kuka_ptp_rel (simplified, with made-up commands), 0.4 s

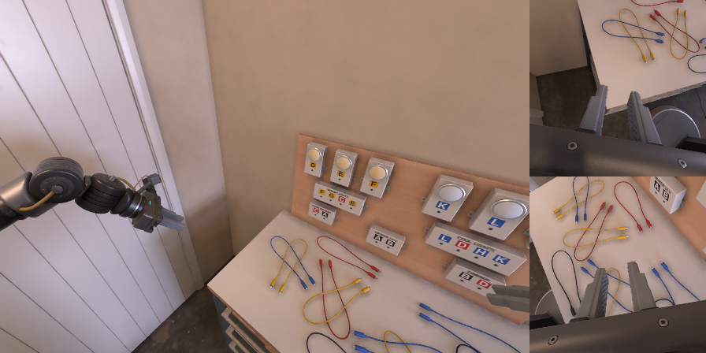R joints 86 83 -83 119 -51 10 81, 486 -394 337, 45 50 -74, 74 -67 0, 25. L joints 40 76 -26 118 -67 7 79, 488 388 338, 44 -50 -74, -75 -67 0, 25. Torso joints 874. Base. Head 16 32. Camera 135 22 772, 82 23 -53, 27 -96 0

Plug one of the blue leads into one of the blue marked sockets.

R: PTP_REL {A1 -0.13, A2 0.17, A3 -0.03, A4 -0.08, A5 0.21, A6 0.15, A7 -0.20}
L: PTP_REL {A1 -0.12, A2 0.27, A3 0.14, A4 0.60, A5 0.11, A6 -0.07, A7 0.43}
SET_base({forward 0.1, left 0.0, turn_left 0.15})
